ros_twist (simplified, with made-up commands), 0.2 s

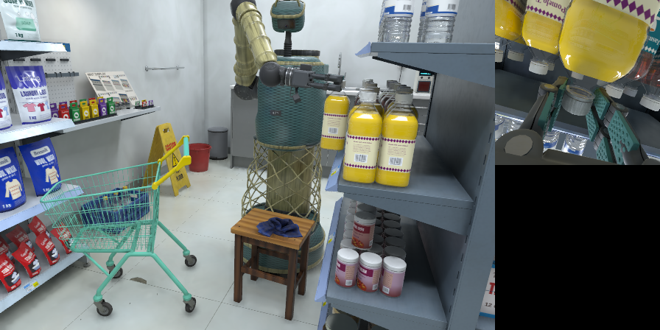R 712 385 1119, -8 99 -8, -100 -8 -2, 40. Base. Camera 1943 590 1195, -88 -37 -29, -40 92 2

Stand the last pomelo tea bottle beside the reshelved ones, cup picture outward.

twist: {linear: {x: -0.017, y: 0.190, z: -0.008}, angular: {x: 0.00, y: 0.00, z: 0.00}}
gripper: {position: 0.030}
cmd_vel: {linear: {x: 0.000, y: 0.000}, angular: {z: 0.00}}
